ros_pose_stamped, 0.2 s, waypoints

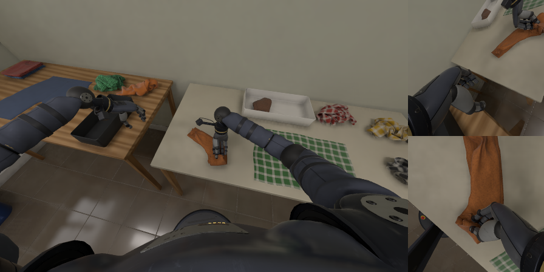R 422 -120 842, -80 8 -59, 59 -6 -80, 0, tips 20 43 123, 26 57 126, 4 54 125, -13 51 122, -28 53 109. L 586 249 975, 0 0 -100, -59 81 0, 50, tips 15 -14 125, 21 -79 125, 4 -79 125, -13 -80 122, -27 -82 109. Base. Head -8 55. Camera 122 -10 1468, 57 -8 -82, -14 -99 0
right_pose: {position: {x: 0.4222, y: -0.1202, z: 0.8422}, orientation: {x: -0.662, y: -0.599, z: 0.301, w: 0.335}}
right_gripper: {position: 0.0000}
right_thumb: {thumb_x: 0.0196, thumb_y: 0.0427, thumb_z: 0.1230}
right_index: {index_x: 0.0257, index_y: 0.0574, index_z: 0.1257}
right_middle: {middle_x: 0.0042, middle_y: 0.0543, middle_z: 0.1247}
right_ring: {ring_x: -0.0128, ring_y: 0.0507, ring_z: 0.1220}
right_little: {little_x: -0.0281, little_y: 0.0525, little_z: 0.1093}
left_pose: {position: {x: 0.5860, y: 0.2488, z: 0.9753}, orientation: {x: 0.308, y: -0.952, z: 0.001, w: 0.003}}
left_gripper: {position: 0.0500}
left_thumb: {thumb_x: 0.0152, thumb_y: -0.0144, thumb_z: 0.1246}
left_index: {index_x: 0.0211, index_y: -0.0794, index_z: 0.1252}
left_middle: {middle_x: 0.0044, middle_y: -0.0794, middle_z: 0.1253}
left_ring: {ring_x: -0.0128, ring_y: -0.0796, ring_z: 0.1218}
left_little: {little_x: -0.0270, little_y: -0.0822, little_z: 0.1091}
base: {forward: 0.0000, left: 0.0000, turn_left: 0.000}
head: {pan: -0.139, tilt: 0.960}

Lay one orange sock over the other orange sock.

right_pose: {position: {x: 0.4236, y: -0.1203, z: 0.8440}, orientation: {x: -0.662, y: -0.599, z: 0.301, w: 0.335}}
right_gripper: {position: 0.0028}
right_thumb: {thumb_x: 0.0148, thumb_y: 0.0362, thumb_z: 0.1235}
right_index: {index_x: 0.0212, index_y: 0.0579, index_z: 0.1248}
right_middle: {middle_x: 0.0043, middle_y: 0.0589, middle_z: 0.1248}
right_ring: {ring_x: -0.0128, ring_y: 0.0600, ring_z: 0.1220}
right_little: {little_x: -0.0276, little_y: 0.0598, little_z: 0.1093}
left_thumb: {thumb_x: 0.0152, thumb_y: -0.0143, thumb_z: 0.1246}
left_index: {index_x: 0.0213, index_y: -0.0797, index_z: 0.1252}
left_middle: {middle_x: 0.0045, middle_y: -0.0795, middle_z: 0.1253}
left_ring: {ring_x: -0.0127, ring_y: -0.0798, ring_z: 0.1218}
left_little: {little_x: -0.0270, little_y: -0.0823, little_z: 0.1091}
